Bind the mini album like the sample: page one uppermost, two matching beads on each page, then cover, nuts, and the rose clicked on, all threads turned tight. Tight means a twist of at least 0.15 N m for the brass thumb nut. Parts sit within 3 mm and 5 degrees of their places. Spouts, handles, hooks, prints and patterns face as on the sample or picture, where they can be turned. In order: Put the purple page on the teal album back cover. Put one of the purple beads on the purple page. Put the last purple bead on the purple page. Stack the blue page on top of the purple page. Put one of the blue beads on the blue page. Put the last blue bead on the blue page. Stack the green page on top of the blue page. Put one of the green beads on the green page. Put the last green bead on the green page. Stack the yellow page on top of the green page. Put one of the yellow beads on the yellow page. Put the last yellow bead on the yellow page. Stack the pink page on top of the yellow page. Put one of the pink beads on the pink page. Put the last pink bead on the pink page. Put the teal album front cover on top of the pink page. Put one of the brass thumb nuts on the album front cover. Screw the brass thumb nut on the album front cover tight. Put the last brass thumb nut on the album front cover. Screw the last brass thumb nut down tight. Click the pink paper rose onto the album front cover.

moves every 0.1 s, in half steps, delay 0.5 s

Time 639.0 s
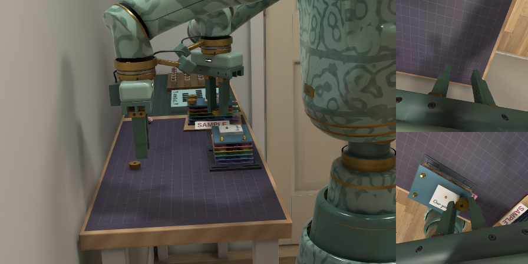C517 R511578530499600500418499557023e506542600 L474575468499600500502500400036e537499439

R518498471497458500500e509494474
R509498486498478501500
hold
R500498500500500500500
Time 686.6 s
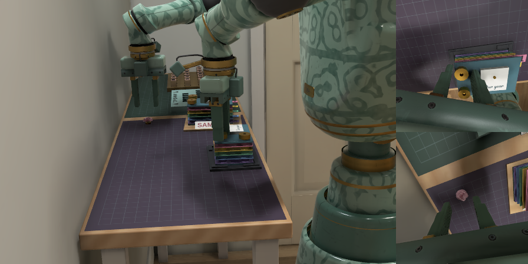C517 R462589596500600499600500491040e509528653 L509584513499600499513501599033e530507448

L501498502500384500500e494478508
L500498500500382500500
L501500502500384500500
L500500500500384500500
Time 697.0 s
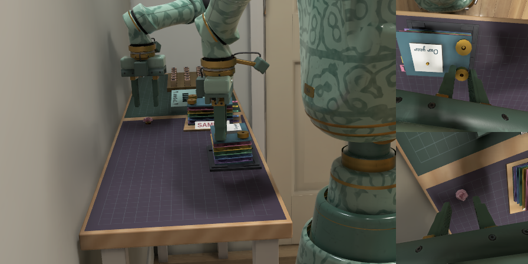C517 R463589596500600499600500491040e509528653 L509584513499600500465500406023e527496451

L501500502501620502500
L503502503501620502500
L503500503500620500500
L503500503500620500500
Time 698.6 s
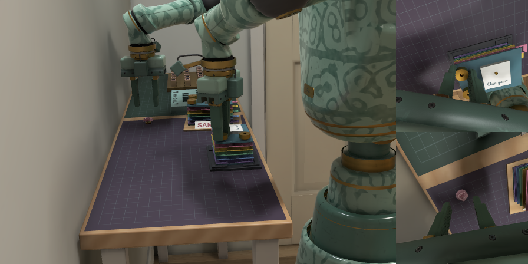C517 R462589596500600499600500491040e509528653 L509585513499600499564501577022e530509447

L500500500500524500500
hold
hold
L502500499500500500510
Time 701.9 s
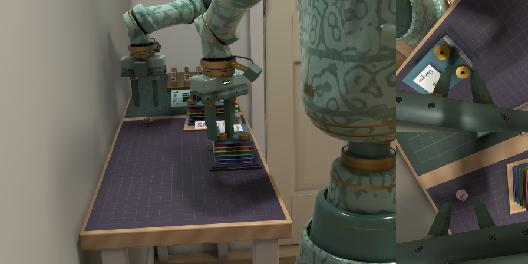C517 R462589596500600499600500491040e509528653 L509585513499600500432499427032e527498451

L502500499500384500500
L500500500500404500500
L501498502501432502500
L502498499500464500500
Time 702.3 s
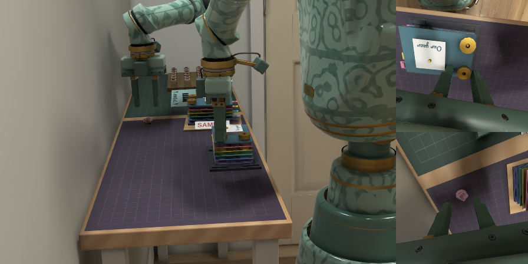C517 R462589596500600499600500491040e509528653 L509585514499600500511500401032e527494452

L502500499500488500467
L501500502
hold
hold
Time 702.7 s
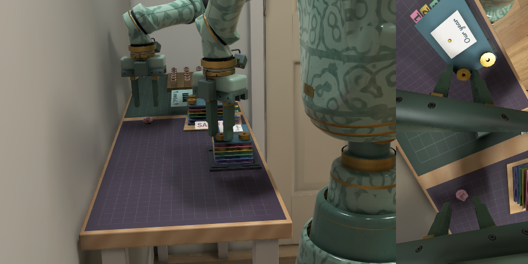C517 R462589596500600499600500491040e509528653 L509585513498600500576501435032e526491454

L500498500500504500500
L500498500500528500500
L500498500500558500500
L500498500500588500500
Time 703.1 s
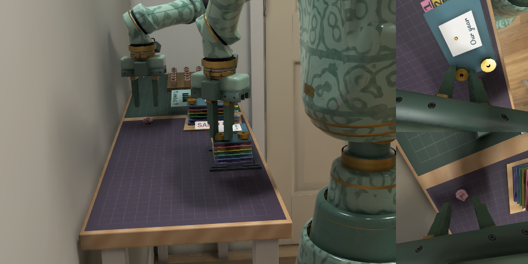C517 R463589596500600499600500491040e509528653 L509585513498600500583501444023e526491454

L500500500500608500500
L498500501498616501500
L500500500498620501500
L500500500500620500500
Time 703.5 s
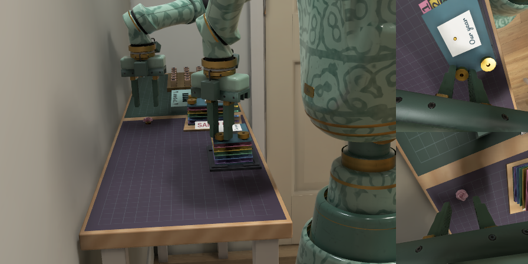C517 R462589596500600499600500491040e509528653 L509585513498600500574501433023e526492454

L500500500500618500500
L500500500500618500500
L500500503498620501500
L500500503500620503500
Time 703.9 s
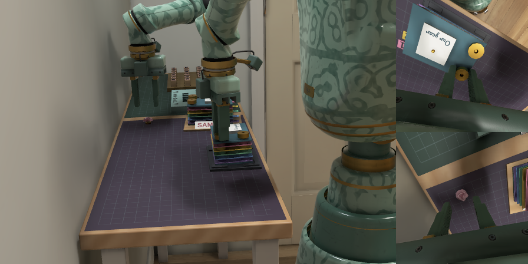C517 R463589596500600499600500491040e509528653 L509585513499600500506500400023e527495452

L500500503501620502500
L501500502500620500500
L501500502500620500500
L501500502500620500500
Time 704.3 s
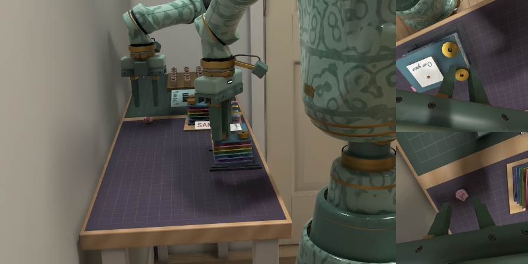C517 R463589596500600499600500491040e509528653 L509585513500600500428500431023e528499450

L503500503500618500500e502510499
L503500503500618500500
L504500502500620500500
L503500500500618500500
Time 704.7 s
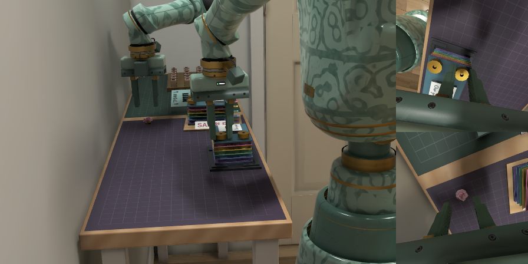C517 R462589596500600499600500491040e509528653 L509585513499600499401499511023e529502449

L503500500500618500500
L503500500500620500500
L502500499500620500500
L502500499498620501500
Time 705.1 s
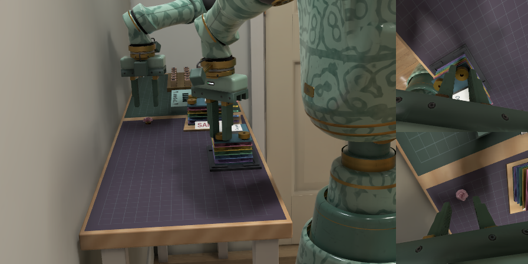C517 R462589596500600499600500491040e509528653 L509585513499600499444500583023e529505448

L500500500498620501500
L500500500498618501500
L502500499500616500500
L502500499500596500500
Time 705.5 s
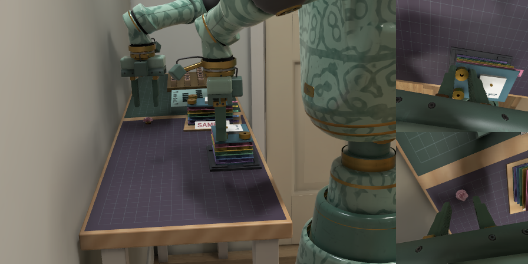C517 R462589596500600499600500491040e509528653 L509585513499600500526501597023e530508447

L502500499500570500500
L500500500500538500500
hold
hold
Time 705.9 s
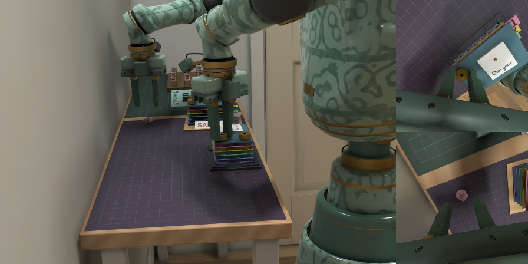C517 R462589596500600499600500491040e509528653 L509585514498600499590502543023e531512446

hold
L500500500500500500510
hold
hold
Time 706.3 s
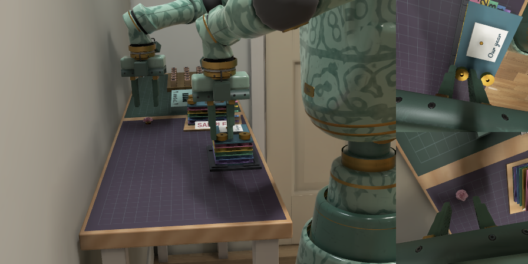C517 R463589596500600499600500491040e509528653 L509585513499600500600502501023e532513446

hold
L503498500498484501500
L501498502498456501500
L500498500500426500500
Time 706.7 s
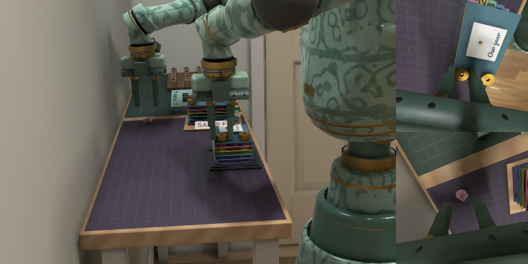C517 R462589596500600499600500491040e509528653 L509585513499600500600501501033e532513446

L500500500500400500500
L502500499500386500500
L500498500501380502500
L501498502501380502500e494478502
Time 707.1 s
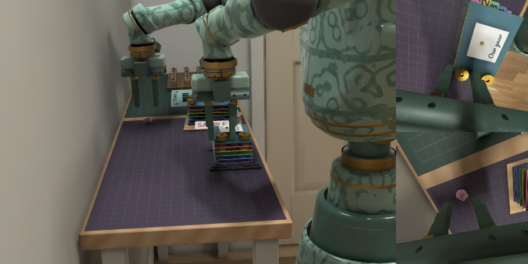C517 R462589596500600499600500491040e509528653 L509585513498600499599502515033e531512446

L501498502500380500500
L500498500500380500500
L500500500500380500500
L501500502500382500500
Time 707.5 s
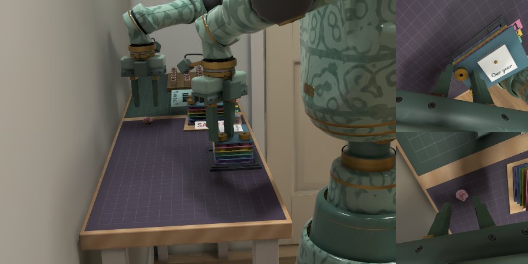C517 R462589596500600499600500491040e509528653 L509585513499600499560502580033e531510447

L501498502500382500500
L500498500500380500500
L500500500502380499500
L500500500500380500500
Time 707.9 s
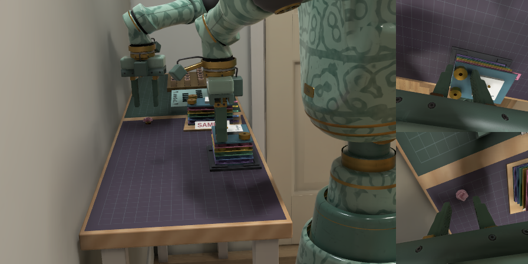C517 R462589596500600499600500491040e509528653 L509585513499600499477500597033e529506448

L501498502500380500500
L503498500500382500500
L500498500502380499500
L500500500502380499500
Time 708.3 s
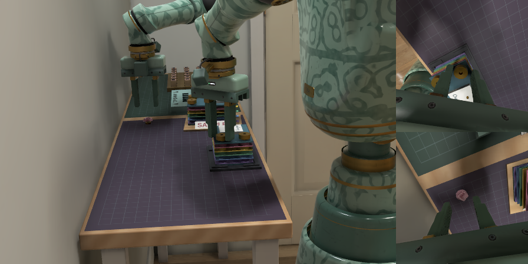C517 R462589596500600499600500491040e509528653 L509585513499600500411499546033e529503449

L500498500500382500500
L500498500500382500500
L501498502500382500500
L500500500500382500500
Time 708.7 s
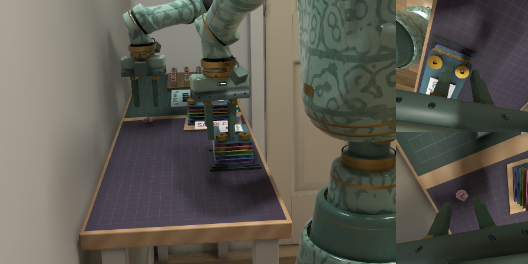C517 R462589596500600499600500491040e509528653 L509585513499600500408499461033e528500450

L502500499502380499500
L502498499502380499500
L501498502500380500500
L501498502500394500500
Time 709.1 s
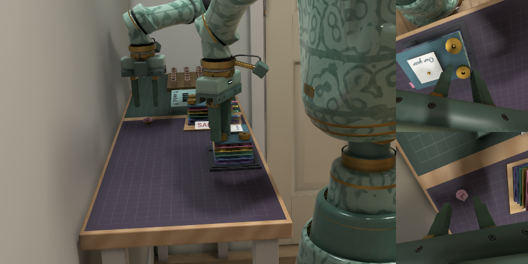C517 R462589596500600499600500491040e509528653 L509585513499600500470500405033e527496451

L500498500500416500500
L502500499500448500500
L502500499500476500500
L501498502501494502467
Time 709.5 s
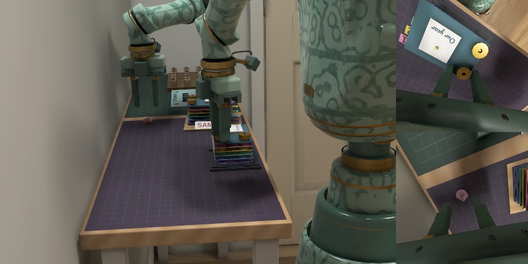C517 R462589596500600499600500491040e509528653 L509585513499600500554501416033e526493453

hold
hold
hold
L500500500500516500500
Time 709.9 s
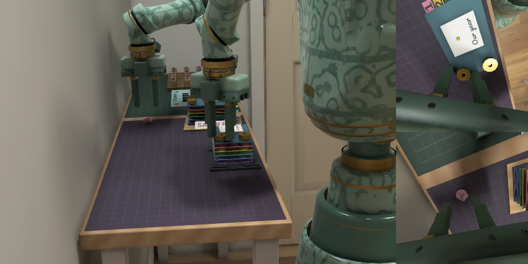C517 R462589596500600499600500491040e509528653 L509585513498600499584501445033e526491454

L500500500500540500500
L500500500500570500500
L500500500498594501500
L500500500498606501500
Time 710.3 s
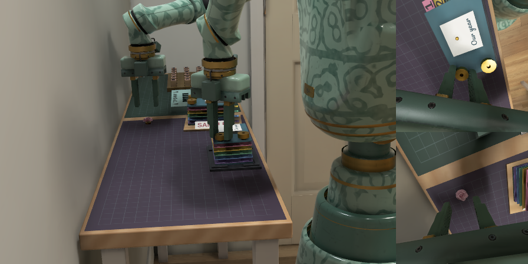C517 R462589596500600499600500491040e509528653 L509585513498600500584502445023e526491454

L500500500498610501500
L500500500500612500500
L498500501500612500500
L498500501498610501500
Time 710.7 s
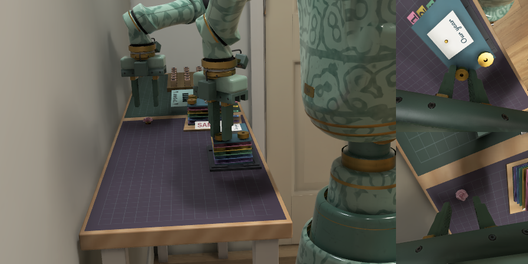C517 R462589596500600499600500491040e509528653 L509585513498600500551501414023e526493453

L500500503498612501500
L501500502498612501500
L500500503500612500500
L500500503500612500500
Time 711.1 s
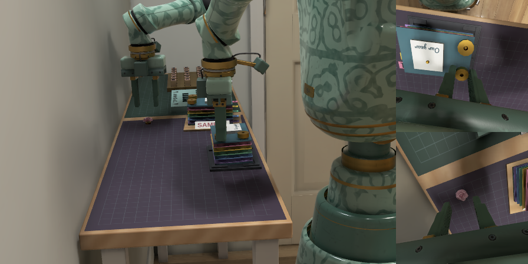C517 R463589596500600499600500491040e509528653 L509585513499600500473500404023e527496451

L501500502500612500500
L501500502500612500500
L501500502500612500500
L503500503500612500500
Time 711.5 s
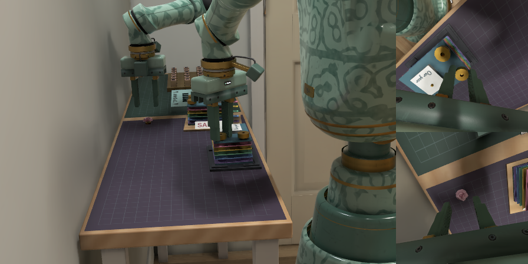C517 R462589596500600499600500492040e509528653 L509585513499600500412499453023e528499450

L503500503500612500500
L501500502500612500500e502508499
L500500500500614500500
L500500500500612500500
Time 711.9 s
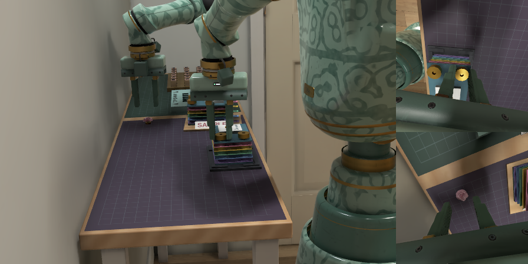C517 R462589596500600499600500491040e509528653 L509585513499600499405500531023e529503449

L502500499500614500500
L502500499500614500500
L503500500500612500500
L502500499500600500500
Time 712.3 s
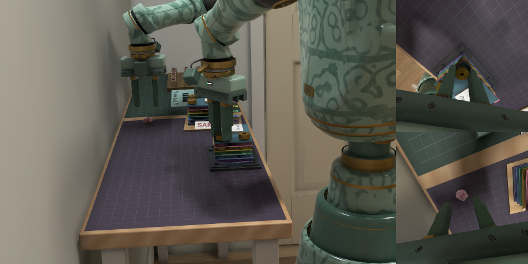C517 R462589596500600499600500491040e509528653 L509585513499600499457501590023e529505448

L500500500500578500500
L500500500500550500500
L500500500500526500500
hold
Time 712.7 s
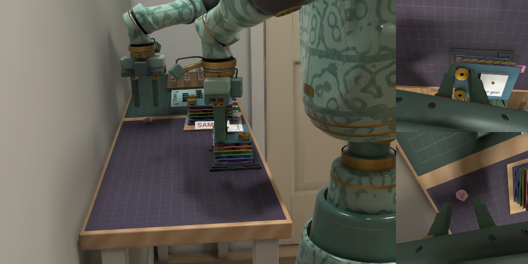C517 R462589596500600499600500491040e509528653 L509585513499600499536502593024e530508447

hold
L502500499500524500500
L502500499500552500500
L502500499500578500500
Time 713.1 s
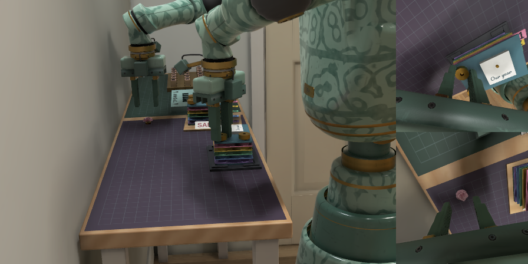C517 R462589596500600499600500491040e509528653 L509585513499600499569502572023e531510447

L500500500500588500500
L500500500500578500500
L500500500500560500500
L502500499500534500500
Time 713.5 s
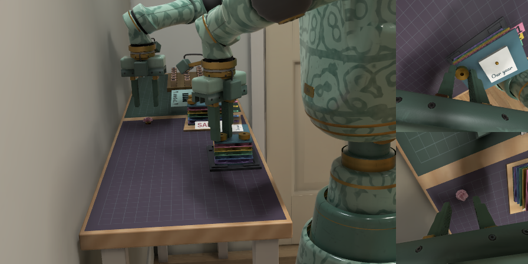C517 R462589596500600499600500491040e509528653 L509585513499600499581502558023e531511447

hold
hold
R502516499500498500500 L500500500500500500510
R502532499500496500500
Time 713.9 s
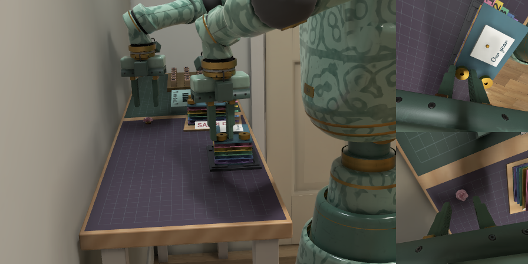C517 R462589596500600499600500491040e509528653 L509585513499600499600502508023e532513446

R500538500
R501536502 L501494502
R502532499 L503478500
R500526500500498500483 L500460494500496500500
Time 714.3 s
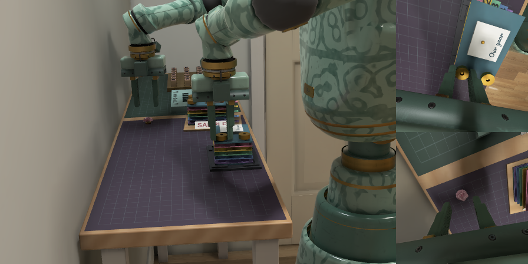C517 R463590596500600499600500492040e509528653 L509585513499600499600502503033e532513446

R500514500 L494452466500486500500
R501504502 L486458435500474500500
L482474415500468500500
L480488406500464500500
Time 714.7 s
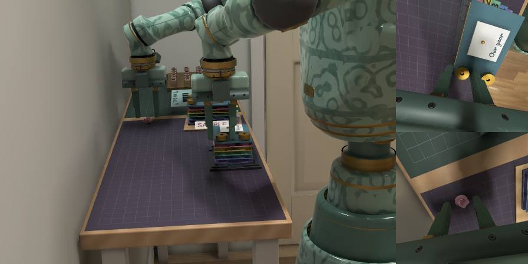C517 R463598596500600499600500493040e510532651 L509583513498600499600502503033e532512446

R501504502500502500497 L481496405500464500500
R501504502500502500497 L484500411500468500500
L487500430498474501500e537490473
L491500453497482500500
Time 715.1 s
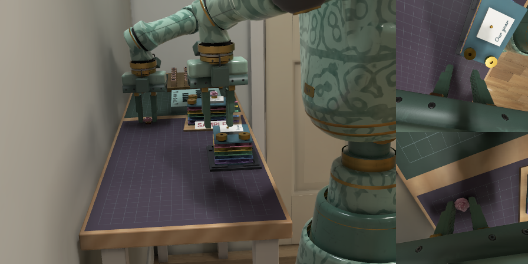C517 R462599596500600499600500494026e510533651 L507575502498600499598502519033e539506438

R501504502500500500497 L495500476499490498500
hold
hold
R501502502500500500497
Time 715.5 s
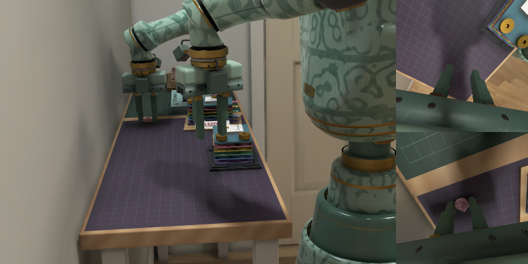C517 R462599596500600499600500493026e510533651 L503575484498600500591502541033e549504429

R501502502500500500497
R501502502500500500497
R503492500500500500497
R502470499500504500497
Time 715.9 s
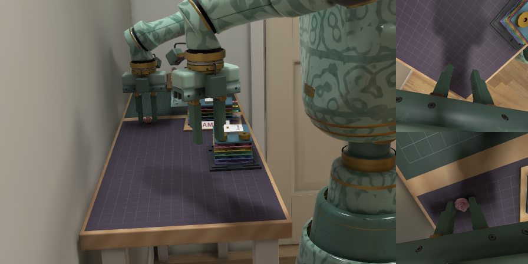C517 R462599596500600499600500493026e510533651 L502575481499600499589501545033e551504428

R508442488501514502497
R522422470500526500497
R539424447500536500497
R552436429502548499497
R560456413502556499497
R565472407499558498497
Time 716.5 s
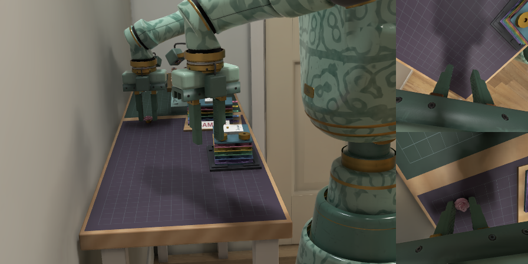C517 R463595596500600499600500491026e509530652 L502575481499600499589501545033e551504428

R569484403499560498497
R569492406499560498497
R569498406499560498497e474496424
R568500404499560498497e478498416
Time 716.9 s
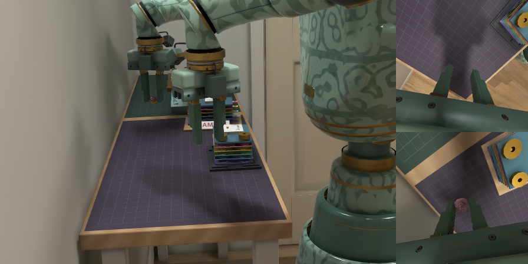C517 R471581584499600499593500463026e504524648 L502575481499600499589501545033e551504428

R568500404500560500497e481492411
R569498406500562500497e484488405
R568498407499560498497e491488404
R565498410499558498497e497488405
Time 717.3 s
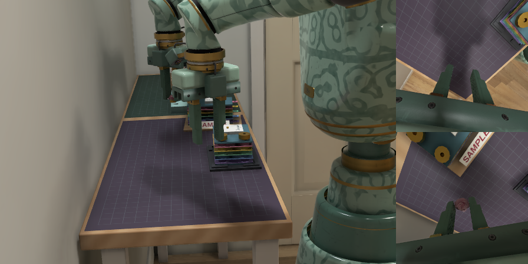C517 R485578564499600499569500427026e498521634 L502575481499600499589501545033e551504428

R554498424497548500500
R541498446498536501500
R523498469500522500500
R512498487
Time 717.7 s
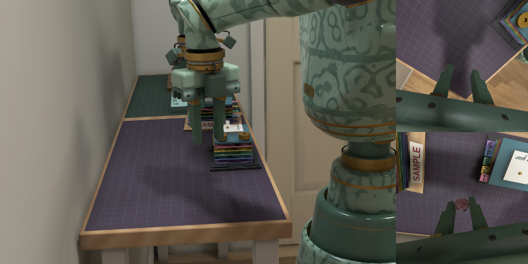C517 R500579544499600500531500405026e495519614 L502575481499600499589501545033e551504428

R503500497
hold
hold
hold
